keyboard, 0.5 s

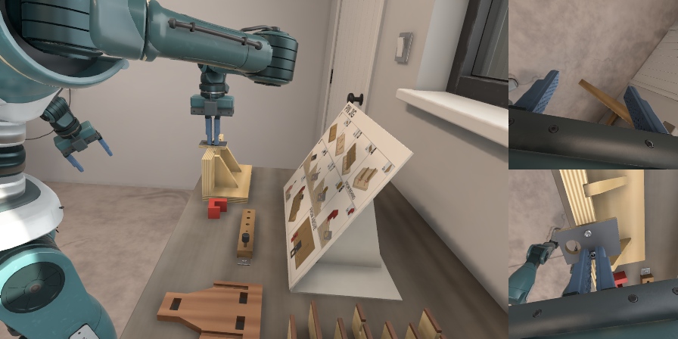R -103 262 865, 1 100 -1, 100 -1 -4, 8. L -495 379 974, 24 87 44, 80 -43 42, 88. Base. Camera 1240, 2 37 93, 100 -5 0

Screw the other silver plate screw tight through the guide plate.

R> i1 e40 x8
